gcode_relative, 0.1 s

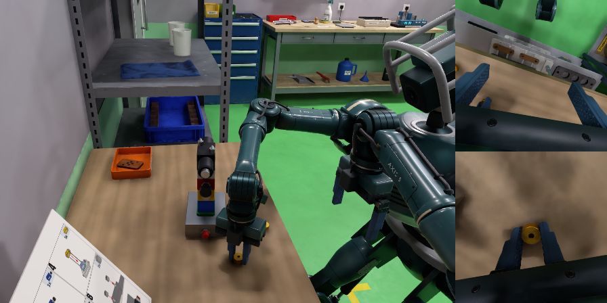R 502 -18 16, 0 0 -100, -74 67 0, 25. L 290 94 188, 0 0 -100, 0 100 0, 110. Base. Camera 734 556 646, -28 -83 -48, -95 30 3

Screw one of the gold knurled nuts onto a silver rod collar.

T1 G91 G1 X0.0 Y0.0 Z12.5 A0.0 B0.0 C-0.5 S0.0
